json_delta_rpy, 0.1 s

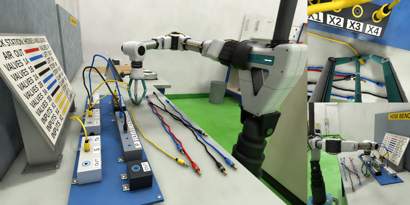R 497 -363 11, -3 -2 -100, -29 -96 3, 7, tips 0 -7 197, 12 9 199, -7 1 196. Base. Camera 682 523 354, -29 -89 -35, -96 29 6

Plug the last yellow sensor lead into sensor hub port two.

{"arm": {"position": {"x": 1.0, "y": -0.2, "z": 1.5}, "rotation": {"roll": -2.7, "pitch": 3.3, "yaw": 0.0}, "grip": 0.00, "index": {"index_x": 0.9, "index_y": -0.7, "index_z": -1.0}}}
